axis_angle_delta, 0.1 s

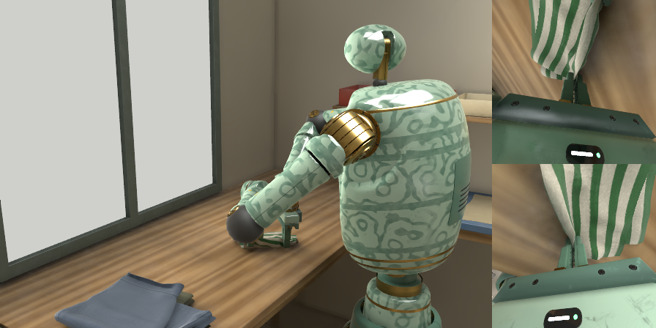R 380 -38 15, 5 -5 -100, 69 -72 7, 4. L 465 45 32, 30 -32 -90, -63 65 -44, 4. Base. Camera -359 1367 685, 52 -82 -25, -85 -53 -1

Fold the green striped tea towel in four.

right position: 0.0 -0.1 -0.3; rotation: 0.08 0.97 0.24 0.2; gripper: 0.0
left position: 0.0 0.0 0.0; rotation: 0.83 0.56 -0.06 0.2; gripper: 0.0
base: 0.0 0.0 0.0
